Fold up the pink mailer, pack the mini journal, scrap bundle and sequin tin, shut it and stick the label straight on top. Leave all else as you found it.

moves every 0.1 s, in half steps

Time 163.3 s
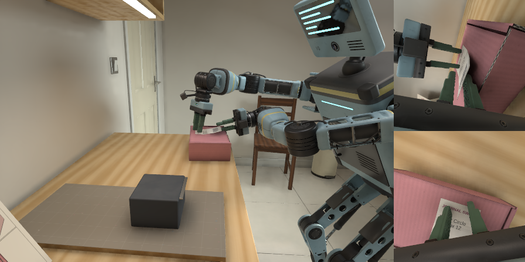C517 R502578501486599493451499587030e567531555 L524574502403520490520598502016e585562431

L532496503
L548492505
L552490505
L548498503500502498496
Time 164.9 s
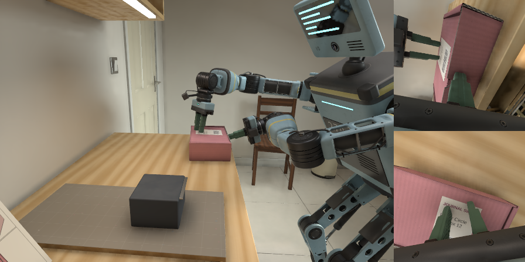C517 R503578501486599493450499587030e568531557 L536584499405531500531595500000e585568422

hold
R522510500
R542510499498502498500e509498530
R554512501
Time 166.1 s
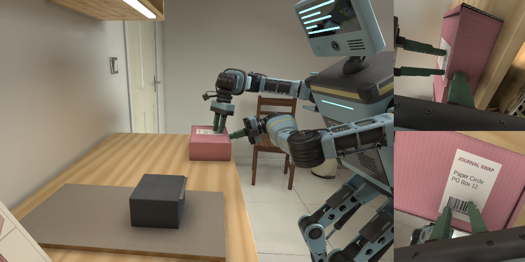C517 R524578500485598492450499587030e573531570 L536584499405531500531595500000e585568422

R504510502
R504508502
R508490502506502498500e498484494
R512470504510504502511e500472494 L500500500498500500513
R510446512510502504500e504468500 L516500498
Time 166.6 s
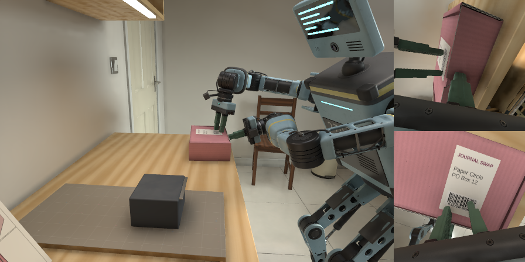C517 R525576501484599496452496587037e573529569 L536585499405531500531595500000e585568422

R505438526508502504524e510466508 L534494497500502500518
R501438542 L534488491
R499438552502500500525 L526478483500502500521
R497436556 L516468476
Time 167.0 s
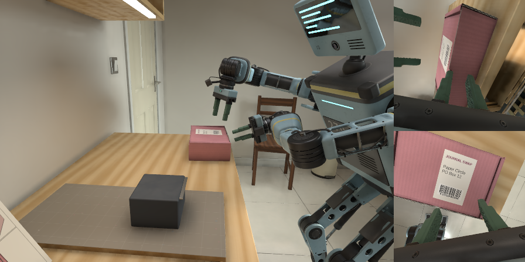C517 R526564507482598500452492588068e576522573 L542582497405531501531595499025e585567420

R497442550 L510464476500500500527
R497464530 L508464476500500500500
R500486510 L510464476500500500527
L510466476
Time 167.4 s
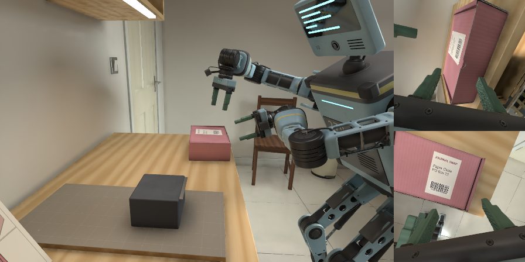C517 R525554516483598500452492587080e578520576 L545574491405531502531595499074e583565415

L508468478
L504480486
hold
hold
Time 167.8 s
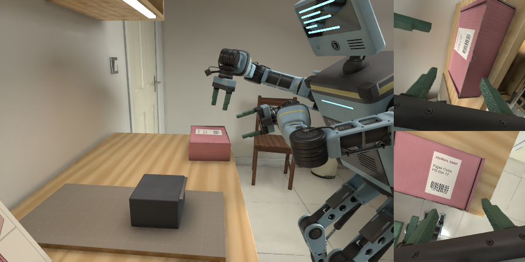C517 R526554516483598500452491587080e578520576 L546570488405531502531595499080e583563413

L500500500
hold
hold
hold
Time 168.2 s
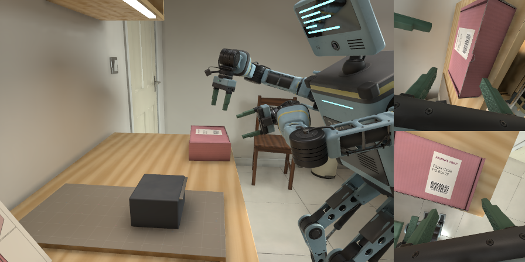C517 R526554516483598500452491587080e578520576 L546569488405531502531595499080e583563413

hold
hold
hold
hold
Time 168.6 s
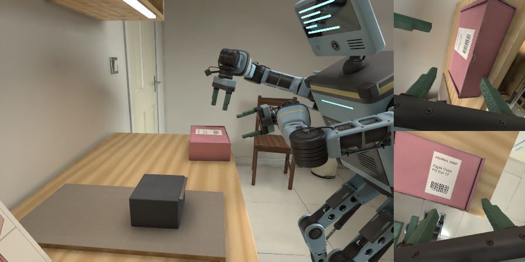C517 R526554516483598500452491587080e578520576 L546570488405531502531595499080e583563413

done
